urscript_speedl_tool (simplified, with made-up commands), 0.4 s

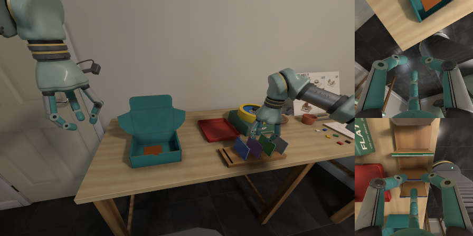R 357 366 443, 0 100 0, -34 0 -94, 35, tips 0 -26 146, 22 13 146, -22 13 147. L -256 187 295, 0 100 0, 98 0 18, 35, tips 0 26 147, 22 -12 146, -22 -13 147. Camera 482, 0 52 85, 100 0 0

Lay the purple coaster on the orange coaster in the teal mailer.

right: speedl(in_tool([-0.001, 0.000, 0.028, 0.00, 0.00, 0.00]), a=5)
right: rq_move(206)
right: set_thumb([0.000, 0.010, 0.003])
right: set_index([-0.008, -0.005, 0.002])
right: set_middle([0.012, -0.008, 0.000])
left: speedl(in_tool([0.000, 0.000, 0.000, 0.00, 0.00, 0.00]), a=5)
left: rq_move(192)
left: set_thumb([0.000, 0.000, 0.000])
left: set_index([0.000, 0.000, 0.000])
left: set_middle([0.000, 0.000, 0.000])
